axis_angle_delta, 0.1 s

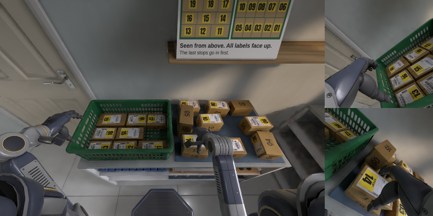R 392 -185 130, 0 0 -100, 100 2 0, 96, tips 15 -8 124, 21 102 125, 4 102 125, -13 103 122, -28 102 104. L 386 386 279, 25 0 -97, -97 -1 -25, 92, tips 15 6 124, 21 -100 125, 4 -100 125, -12 -101 121, -28 -99 105. Base. Head 0 50. Camera 109 1 749, 64 0 -77, 0 -100 0

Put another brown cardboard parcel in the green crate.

right position: 0.0 0.0 0.0; rotation: -0.09 -0.94 -0.33 0.1; gripper: 9.4; thumb: 0.0 0.2 0.0; index: 0.0 -0.2 0.0; middle: 0.0 -0.2 0.0; ring: 0.0 -0.2 0.0; little: 0.0 0.0 0.0
left gripper: 9.2; thumb: 0.0 0.0 0.0; index: 0.0 0.1 0.0; middle: 0.0 0.0 0.0; ring: 0.0 -0.1 0.0; little: 0.0 -0.1 0.0
base: 0.0 0.0 0.0
